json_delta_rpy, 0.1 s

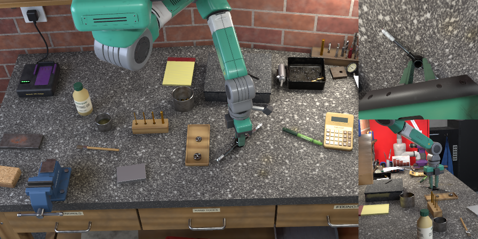R 305 43 25, 0 0 -100, 22 -97 0, 24. Base. Camera 248 -1108 1372, -8 68 -73, 100 3 -8

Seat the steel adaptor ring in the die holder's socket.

{"arm": {"position": {"x": 0.9, "y": 0.2, "z": 8.1}, "grip": 0.06}}
